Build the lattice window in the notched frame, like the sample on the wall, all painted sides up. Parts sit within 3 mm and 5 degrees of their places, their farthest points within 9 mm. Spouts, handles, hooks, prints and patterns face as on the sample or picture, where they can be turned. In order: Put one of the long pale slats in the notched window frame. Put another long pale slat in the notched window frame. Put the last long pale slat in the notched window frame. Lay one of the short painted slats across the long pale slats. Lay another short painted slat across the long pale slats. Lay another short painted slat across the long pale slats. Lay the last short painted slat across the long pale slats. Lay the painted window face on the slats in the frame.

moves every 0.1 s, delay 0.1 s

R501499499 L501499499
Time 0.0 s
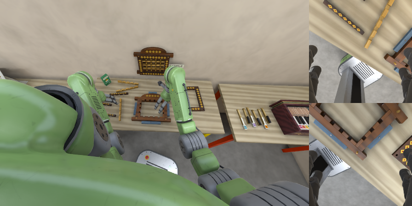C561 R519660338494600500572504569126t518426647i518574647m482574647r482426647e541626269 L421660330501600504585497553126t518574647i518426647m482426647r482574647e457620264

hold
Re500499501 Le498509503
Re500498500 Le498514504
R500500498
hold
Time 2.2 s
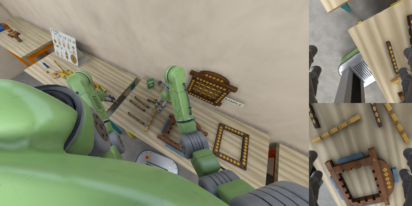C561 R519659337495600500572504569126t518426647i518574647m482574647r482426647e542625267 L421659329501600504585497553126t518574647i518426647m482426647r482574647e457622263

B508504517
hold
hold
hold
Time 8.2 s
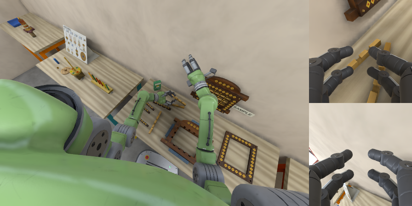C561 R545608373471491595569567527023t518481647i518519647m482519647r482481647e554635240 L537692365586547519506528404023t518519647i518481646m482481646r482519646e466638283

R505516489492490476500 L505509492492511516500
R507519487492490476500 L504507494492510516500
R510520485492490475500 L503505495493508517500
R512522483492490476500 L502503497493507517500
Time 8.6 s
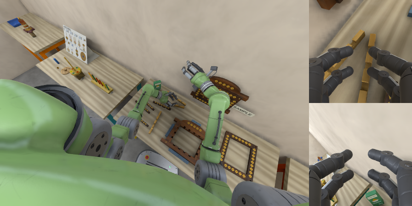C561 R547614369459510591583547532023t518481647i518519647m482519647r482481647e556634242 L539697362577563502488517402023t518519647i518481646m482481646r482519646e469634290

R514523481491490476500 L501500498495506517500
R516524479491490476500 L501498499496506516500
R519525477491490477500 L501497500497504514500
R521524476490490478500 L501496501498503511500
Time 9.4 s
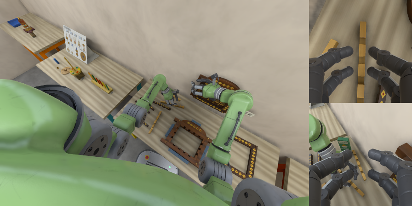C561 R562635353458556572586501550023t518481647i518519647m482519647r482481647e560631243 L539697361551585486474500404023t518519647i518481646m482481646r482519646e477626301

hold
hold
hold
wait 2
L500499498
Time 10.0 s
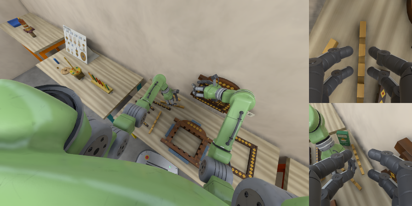C561 R562635352459557571586500551023t518481647i518519647m482519647r482481647e560631243 L539697361551585486474500404023t518519647i518481646m482481646r482519646e477626301

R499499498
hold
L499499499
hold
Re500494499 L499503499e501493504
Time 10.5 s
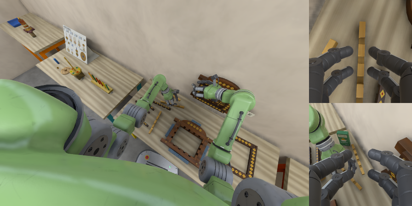C561 R562635352459557571586500551023t518481647i518519647m482519647r482481647e560631243 L539697361551585486474500404023t518519647i518481646m482481646r482519646e477626300

L500509499e502493506
L500513499500501500500e503496506
Re501501501 L499515498e502503505
L500509499
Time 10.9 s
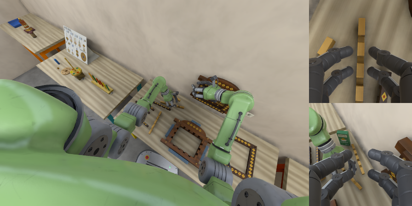C561 R562636352459557571586500551023t518481647i518519647m482519647r482481647e559631243 L539702361551585485473500404023t518519647i518481646m482481646r482519646e478625302

hold
L500500499
hold
hold
Lt500495500i500505500m500514496r500486496
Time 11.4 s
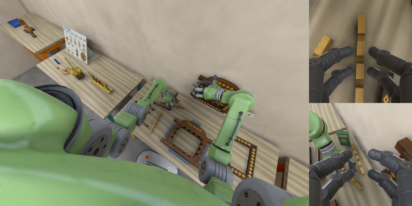C561 R562636352459557571586500551023t518481647i518519647m482519647r482481647e559630243 L539704360551585485473500404023t518519647i518481646m482481646r482519646e478626302

hold
Li500504500m500514496r500486496
Lt500499500m500514495r500486495
Lm500515494r500485494
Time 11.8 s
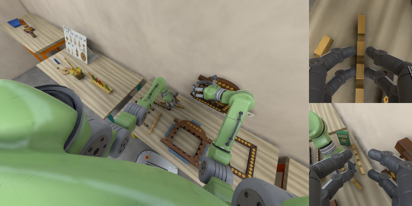C561 R562636352458557571586500551023t518481647i518519647m482519647r482481647e559630243 L539704360551585486473500404013t518514647i518485646m482488645r482512645e478626302

hold
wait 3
L499486499
L500472498
L502461493500501500500
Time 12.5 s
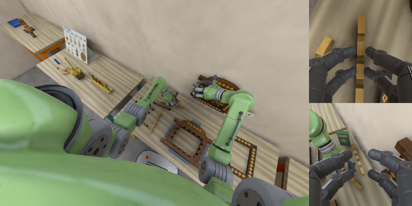C561 R562636352458557571586500551023t518481647i518519647m482519647r482481647e559630242 L539699360551585486473500404013t518514647i518486646m482488645r482512645e477625301

L505460484500503500500
L511468470500505500500
L516481457499506500500
L519493450499506500500
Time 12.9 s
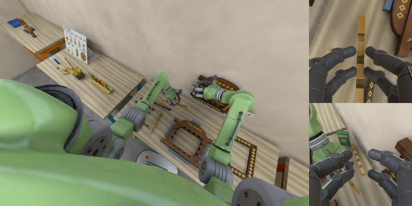C561 R562636352458557571586500551023t518481647i518519647m482519647r482481647e559630243 L542687352550585484469501405013t518514647i518486646m482488645r482512645e476624295

L519498449499507500500
L519500449499507500500
L519500449499507499500
L519501449500507499500
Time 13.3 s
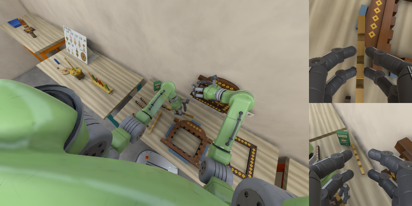C561 R562636352458557571586500551023t518481647i518519647m482519647r482481647e559630243 L551686332548585479461500408013t518514647i518486646m482488645r482512645e476626284

L519501449500507499500
L519502449499507500500
L519502450499507500500
L518505451499507500500
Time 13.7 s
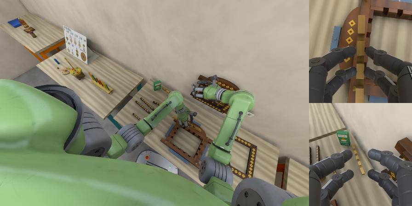C561 R562636352458557571586500551023t518481647i518519647m482519647r482481647e559630243 L559687312546585475452500412013t518514647i518486646m482488645r482512645e474628275

L517509454500506499500
L512517465499504499500
L507520478499503499500
R499499500 L503515490
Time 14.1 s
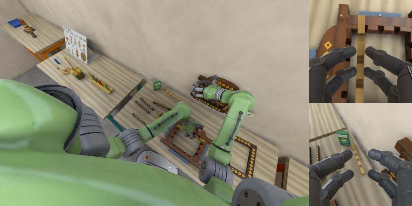C561 R562636352458557571586500551023t518481647i518519647m482519647r482481647e559630243 L565692296544585471446500416013t518514647i518486646m482488645r482512645e474629270

hold
L499500499500500500500
L499499499
hold
L497502501
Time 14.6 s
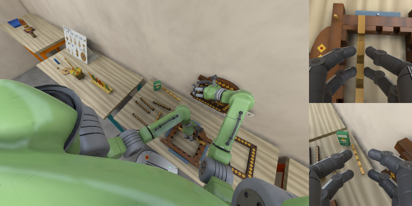C561 R562636352458557571586500551023t518481647i518519647m482519647r482481647e559630243 L566694294544585470445500417013t518514647i518486646m482488645r482512645e475630270

L495504502500501500500
L496505501
L498504501
L499505500
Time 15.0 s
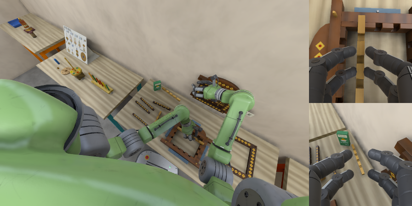C561 R562636352458557571586500551023t518481647i518519647m482519647r482481647e559630243 L565696295544585470444500417013t518514647i518486646m482488645r482512645e474631270

L499505499
L499505499
L499504499501500500500
L499505500
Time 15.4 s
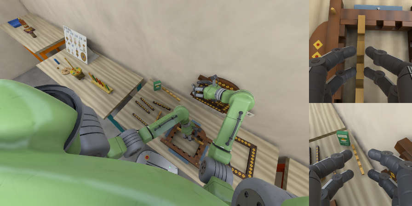C561 R562636352458557571586500551023t518481647i518519647m482519647r482481647e559630243 L565698295544585470444500417013t518514647i518486646m482488645r482512645e475631270

L500505499
L499505500
L499506499
L499505500
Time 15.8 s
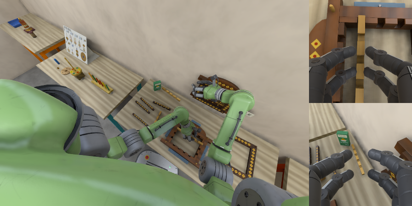C561 R562636352458557571586500551023t518481647i518519647m482519647r482481647e559630243 L565701295544585471444500417013t518514647i518486646m482488645r482512645e475632271

L500504499
hold
L499500499
hold
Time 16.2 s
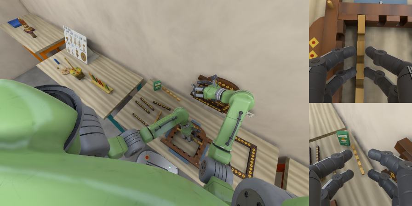C561 R562636352458557571586500551023t518481647i518519647m482519647r482481647e559630243 L565702295544585471444500417013t518514647i518486646m482488645r482512645e475632271

hold
Lm500511496r500489496
Lm500504499r500496499
Li500499500m500499500r500501500
L499496499t500502500i500498500m500499500r500501500
L500486499t500503500i500497500m500498500r500502500
L500474501t500503500i500497500r500502500
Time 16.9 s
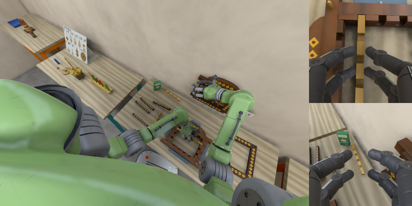C561 R562636352458557571586500551023t518481647i518519647m482519647r482481647e559630243 L565701295544585471444500417015t518515647i518484646m482486646r482513646e475632270

L498465507499497498500t500503500i500497500m500497500r500503500
L495463515499493496500m500497500r500503500
L493472525498489493500t500502500m500497500r500503500
L491484533498487492500t500501500i500499500m500498501r500503501
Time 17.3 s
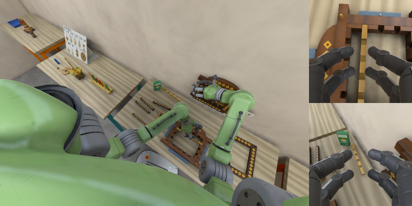C561 R562636352458557571586500551023t518481647i518519647m482519647r482481647e559630243 L564689298548583472448501415021t518519647i518482646m482483646r482516646e472629270

L491494536497485491500m500498501
L491498536497484491500
L491500536498484491500
L491499536498484491500
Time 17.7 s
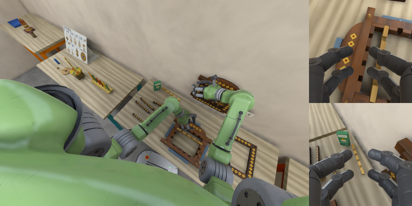C561 R562636352458557571586500551023t518481647i518519647m482519647r482481647e560630243 L561685314564575482469503405023t518520647i518481646m482481647r482519647e468630269

L491499536498484491500
L491500535498484491500
L491500535498484491500
L492500534498484491500
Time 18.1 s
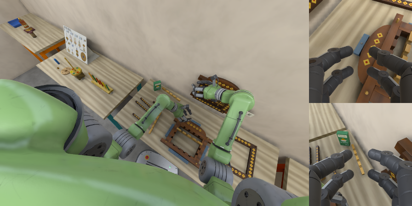C561 R562636352458557571586500551023t518481647i518519647m482519647r482481647e560630243 L558685327574567493488502401023t518520647i518481646m482481647r482519647e466632270

L493499530499487492500
L494500524499489494500
L496500513
L499499504500497499500
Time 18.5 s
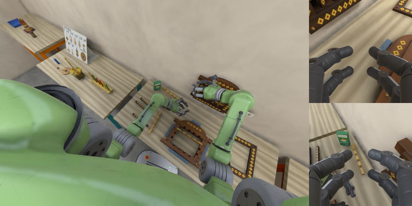C561 R562636352459557571586500551023t518481647i518519647m482519647r482481647e560630243 L555685341581558507509500400023t518520647i518481646m482481647r482519647e466633271

L500499499
hold
B500500501
B500500510
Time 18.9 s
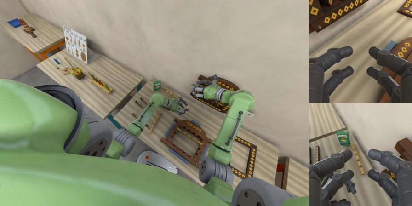C561 R562636352458557571586500551023t518481647i518519647m482519647r482481647e560630243 L555685341581558508510500400023t518520647i518481646m482481647r482519647e466633271

B500500527
B499501546
B499501559
B499501564
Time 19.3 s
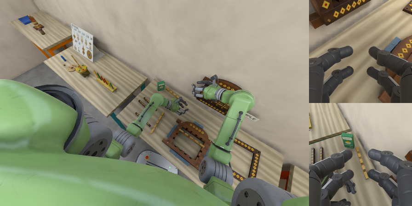C561 R562636352458557571586500551023t518481647i518519647m482519647r482481647e559630243 L554685341581558508510500400023t518520647i518481646m482481647r482519647e465633271

B499501562
B499501552
B500500536
B500500516
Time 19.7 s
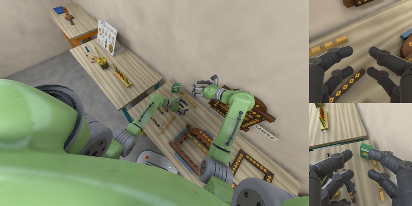C561 R562636352459558571586500551023t518481647i518519647m482519647r482481647e560630244 L555685341581557508510500400023t518520647i518481646m482481647r482519647e466633270

hold
hold
hold
hold
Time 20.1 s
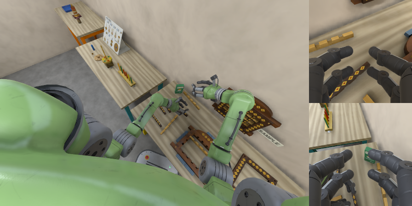C561 R562636352458557571586500551023t518481647i518519647m482519647r482481647e559630243 L555685341581558508510500400023t518520647i518481646m482481647r482519647e465633271

hold
R502511504498500498500
R505525508496500496500
R508538512494500495500
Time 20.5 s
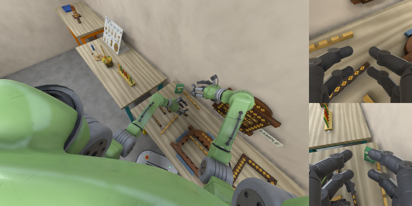C561 R563639354459559570586499551023t518481647i518519647m482519647r482481647e560631245 L555685341581558508510500400023t518520647i518481646m482481647r482519647e466633271

R510543514493501494500
R510547516493501493500
R510548516493501492500
R510548516493501492500
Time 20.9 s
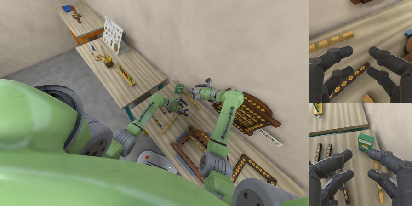C561 R566655359464568564586498551023t518481647i518519647m482519647r482481647e561631249 L555685341581558508510500400023t518520647i518481646m482481647r482519647e466633271

R511548516492501492500
R511548516492501493500
R510546515493501493500
R508540513494500493500
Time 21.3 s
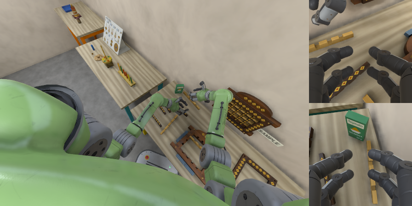C561 R571677366473578556586494551023t518481647i518519647m482519647r482481647e564631260 L555685341581558508510500400023t518520647i518481646m482481647r482519647e466633271

R507532510495500494500
R504518506
hold
hold
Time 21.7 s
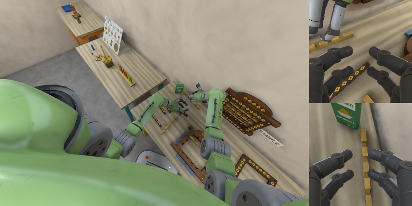C561 R574689370477583551586492551023t518481647i518519647m482519647r482481647e564630264 L555685341581558508510500400023t518520647i518481646m482481647r482519647e465633270

hold
R502509504500501499500
R504519509
R505523512
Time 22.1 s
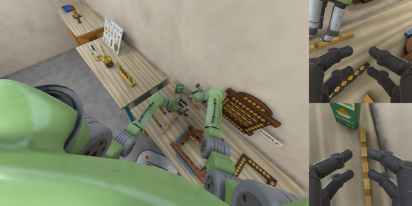C561 R574690371478583551586491551023t518481647i518519647m482519647r482481647e565630265 L555685341581558508510500400023t518520647i518481646m482481647r482519647e466633271

R505520510501501500500
R503512505
hold
hold
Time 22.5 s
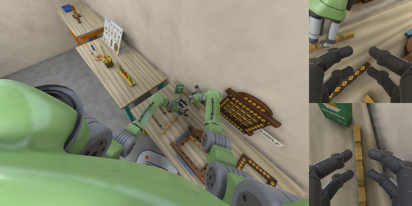C561 R576698374479583552586491550023t518481647i518519647m482519647r482481647e566629270 L555685341581558508510500400023t518520647i518481646m482481647r482519647e465633270

hold
R499505500
R499512501
R499515500499500500500
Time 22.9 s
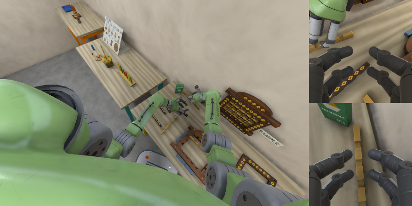C561 R576700375479583552586491550023t518481647i518519647m482519647r482481647e567629271 L555685341581558508510500400023t518520647i518481646m482481647r482519647e466633271

R499512500
R499507499
hold
hold
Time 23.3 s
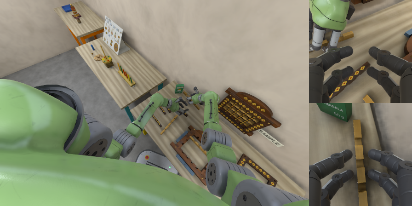C561 R576704375479583551586491550023t518481647i518519647m482519647r482481647e567629272 L555685341581558508510500400023t518520647i518481646m482481647r482519647e465633270

Rt500505500i500495500m500491500r500509500
Rm500485495r500515495
Rm500485495r500515495
Rt500501500m500484493r500516493
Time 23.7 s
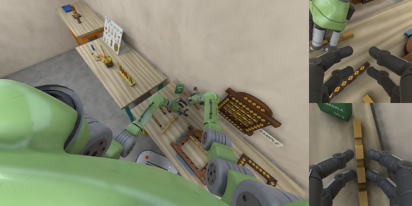C561 R576704375479583551586491550016t518484647i518516647m482513646r482487646e567629273 L555685341581558508510500400023t518520647i518481646m482481647r482519647e466633271

Rm500484493r500516493
hold
hold
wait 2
R500484499
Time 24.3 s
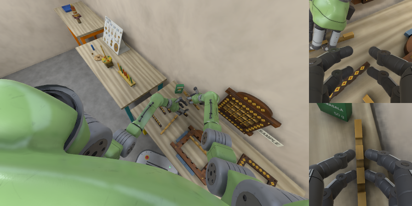C561 R576704375479583551586491550013t518486647i518515647m482512645r482488646e567629272 L555685341581558508510500400023t518520647i518481646m482481647r482519647e466633271

R500467498
R501453495
R502451487500499501500
R506462470499498502500
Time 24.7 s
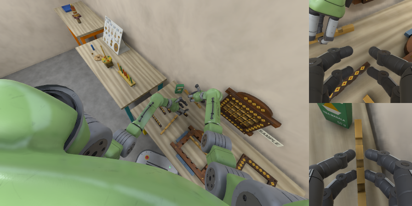C561 R576694374479583551586491550013t518486647i518515647m482512645r482488646e566629269 L555685341581558508510500400023t518520647i518481646m482481647r482519647e465633270

R510479453498497504500
R513495444497497504500e499513463
R514502444498497504500e498513465
R512506450498497504500
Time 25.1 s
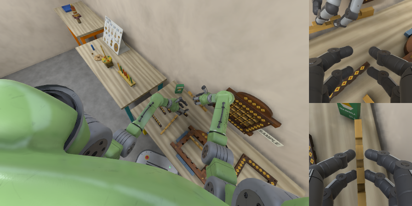C561 R580683359475583549585495552013t518486647i518515647m482512645r482488646e565631257 L555684341581558508510500400023t518520647i518481646m482481647r482519647e466633271

R509506460498497503500
R505504476
R502501490499499501500
hold
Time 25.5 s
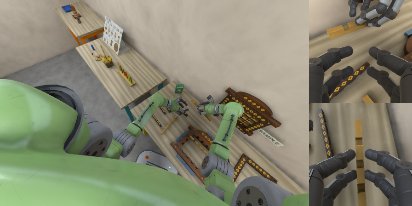C561 R584685342470583547583499555013t518486647i518515647m482512645r482488646e564634247 L555684341581558508510500400023t518520647i518481646m482481647r482519647e466633271

hold
B499500500
B492502500
R499499499 B479504500
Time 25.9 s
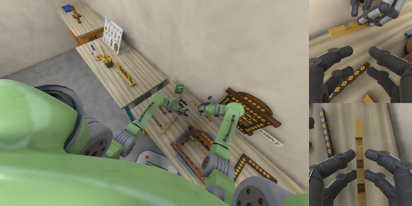C561 R584685342469583546583500555013t518486647i518515647m482512645r482488646e564634246 L555684341581558508510500400023t518520647i518481646m482481647r482519647e466633271

B463507501
B450510501
B442512501
B439513501
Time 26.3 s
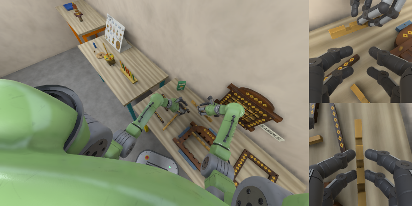C561 R583685341469583546583500556013t518486647i518515647m482512645r482488646e561634241 L554685340581558508510500400023t518520647i518481646m482481647r482519647e462633265

B442512501
B449510501
B460508501
B474505501
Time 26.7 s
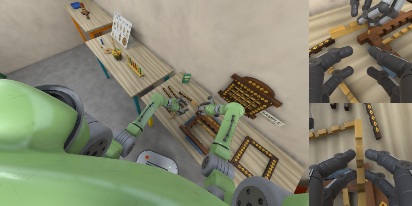C561 R585685343469583546583500555013t518486647i518515647m482512645r482488646e565634247 L555684342582557508510500400023t518520647i518481646m482481647r482519647e466634271

hold
hold
hold
R501502502
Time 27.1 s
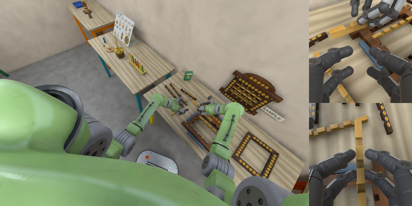C561 R584685343469583546583500555013t518486647i518515647m482512645r482488646e565634248 L555684342581558508510500400023t518520647i518481646m482481647r482519647e466633272

hold
hold
hold
hold
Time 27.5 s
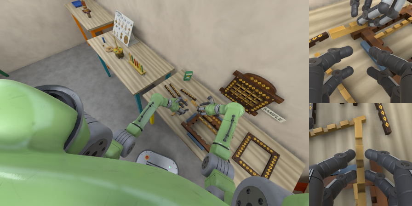C561 R584685342469583546583500556013t518486647i518515647m482512645r482488646e564634246 L554684341581558508510500400023t518520647i518481646m482481647r482519647e465633270

hold
hold
R500500497
R503499485501499499500
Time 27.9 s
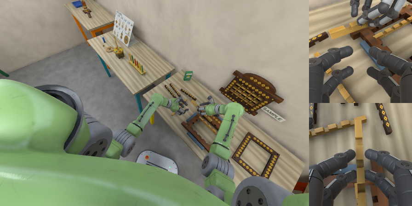C561 R584685342469583546583500555013t518486647i518515647m482512645r482488646e564634247 L555684341581558508510500400023t518520647i518481646m482481647r482519647e466633271

R506500470501498498500
R510502457502498497500
R512503449502498497500
R513507446502497497500
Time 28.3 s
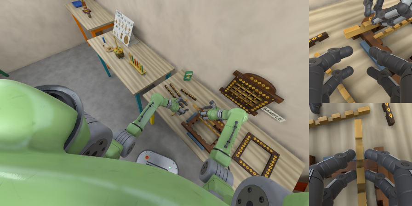C561 R587686332470583547582497557013t518486647i518515647m482512645r482488646e561635239 L555684341581558508510500400023t518520647i518481646m482481647r482519647e466633271

R512511449502497497500
R509518461501498497500
R506522474500498498500
R502517487500499499500
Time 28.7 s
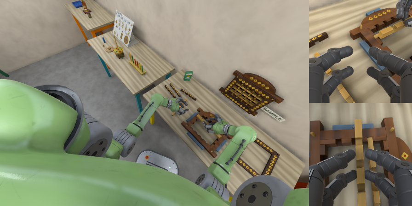C561 R592691312472583548580492560013t518486647i518515647m482512645r482488646e554637228 L555684342581558508510500400023t518520647i518481646m482481647r482519647e466633271

hold
hold
hold
R500502502498498501500
